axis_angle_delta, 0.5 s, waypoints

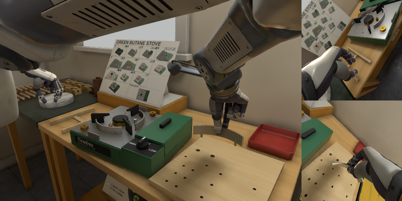R 394 -462 927, 2 -1 -100, 99 -16 2, 0, tips 15 38 124, 23 52 126, 6 52 125, -10 42 57, -22 41 52. L 428 186 918, -1 0 -100, -71 70 0, 24, tips 15 -28 124, 24 -67 125, 6 -67 125, -10 -40 66, -22 -39 60. Base. Camera -119 -509 1186, 85 40 -34, 41 -91 -3

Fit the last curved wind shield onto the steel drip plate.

right position: 5.1 15.5 0.0; rotation: 0.01 -0.01 1.00 21.2; thumb: 0.2 1.5 -0.6; index: -0.2 -0.9 -0.4; middle: 0.0 -0.7 -0.4; ring: 0.0 0.1 -0.1; little: 0.0 0.1 -0.1
left position: 0.1 0.0 0.0; gripper: 2.4; thumb: 0.0 0.0 0.0; index: 0.0 0.1 0.1; middle: -0.1 0.0 0.0; little: 0.0 0.0 0.0
base: 0.0 0.0 0.0
